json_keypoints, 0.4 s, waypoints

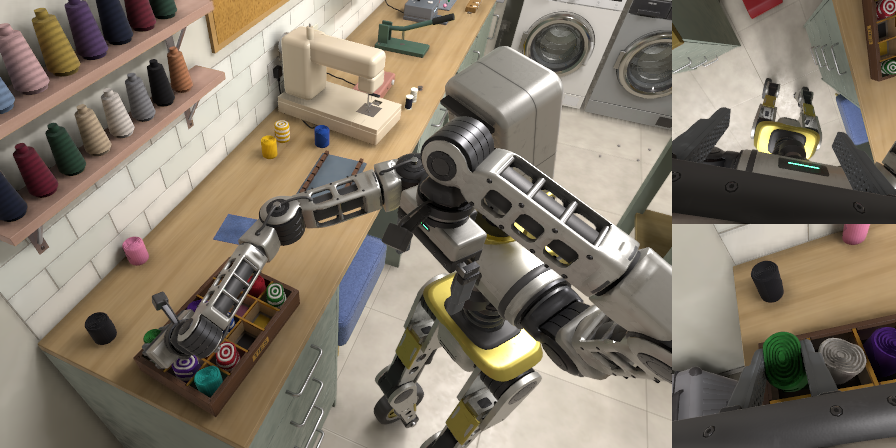R 655 -259 112, 39 -63 -67, -85 -53 0, 36. L 267 83 482, 0 0 -100, 0 -100 0, 110. Base. Camera 582 379 993, -34 -61 -71, -88 48 1
{"right": {"points": [608.0, -183.7, 191.8, 678.9, -244.5, 111.5, 631.9, -274.1, 111.6]}, "left": {"points": [267.0, 83.0, 602.1, 267.1, 17.9, 482.2, 267.0, 147.9, 482.1]}, "base": [0.0, 0.0, 0.000]}

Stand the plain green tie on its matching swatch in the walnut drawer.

{"right": {"points": [607.9, -183.8, 156.9, 678.8, -244.7, 76.7, 632.0, -274.2, 76.7]}, "left": {"points": [266.9, 83.2, 602.6, 267.0, 18.1, 482.7, 266.9, 148.1, 482.6]}, "base": [-0.3, 0.0, 0.000]}
